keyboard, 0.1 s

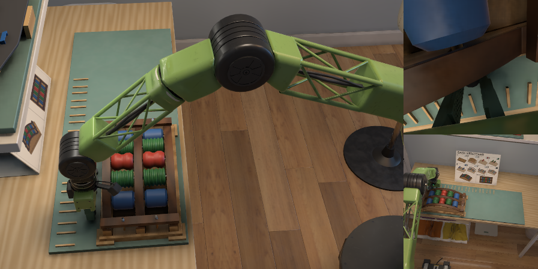R -282 1206 831, 0 100 0, 9 0 -100, 26. Base. Camera 2001, 1 73 68, 100 -1 0

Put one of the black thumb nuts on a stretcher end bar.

> r21 x11
